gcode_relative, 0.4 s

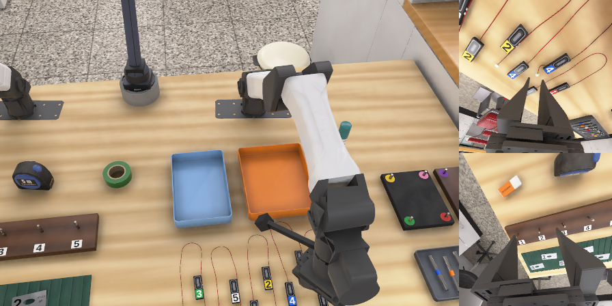R 399 -295 921, -6 -2 -100, -3 100 -2, 75. L 534 370 827, 12 10 -99, -69 73 -1, 22. Camera 834 208 1566, -63 3 -77, 2 100 1

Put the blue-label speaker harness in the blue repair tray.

T2 G91 G1 X-0.5 Y1.3 Z-9.5 A-0.1 B0.0 C0.8 S22.2
